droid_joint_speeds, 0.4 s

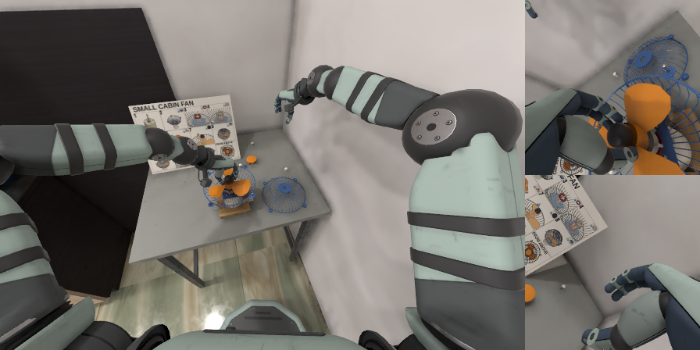R joints 132 3 22 61 1 -27 -26, 699 -57 300, 19 9 -98, 84 49 21, 48, tips 13 8 105, 20 69 105, 5 69 105, -9 34 55. L joints 135 35 38 108 22 -11 -61, 521 130 157, 0 0 -100, -69 73 0, 31, tips 13 -17 104, 20 -61 105, 5 -60 105, -8 -34 51. Torso joints 690. Base. Camera 133 3 621, 66 1 -75, 2 -100 0

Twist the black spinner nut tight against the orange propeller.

[0.00, 0.00, 0.00, -0.01, 0.00, -0.01, 0.00, 0.40, 0.000, 0.000, 0.000, 0.000, 0.000, 0.000, 0.000, 0.000, 0.000, 0.000, 0.000, 0.000, 0.06, -0.68, 0.26, 0.19, 1.17, 0.67, 2.56, 0.62, 0.000, -0.003, 0.000, 0.000, 0.000, 0.000, 0.000, 0.000, 0.000, 0.000, 0.000, 0.004, -0.003, 0.000, 0.000, 0.000]
